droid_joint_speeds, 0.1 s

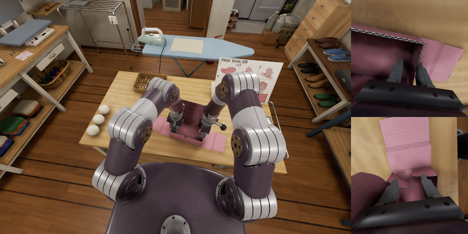R joints -12 40 28 97 -1 13 -67, 417 -115 75, 1 0 -100, -98 17 -1, 60. L joints -19 47 38 73 -13 24 20, 452 77 33, 1 9 -100, 19 98 9, 34. Torso joints 823. Base. Camera 9 8 845, 54 7 -84, 13 -99 0

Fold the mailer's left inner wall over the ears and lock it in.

[0.00, 0.00, 0.00, 0.00, 0.00, 0.00, 0.00, 0.37, 0.06, 0.02, -0.02, -0.02, -0.01, 0.04, -0.06, 0.75, 0.000, 0.000, 0.000, 0.00]
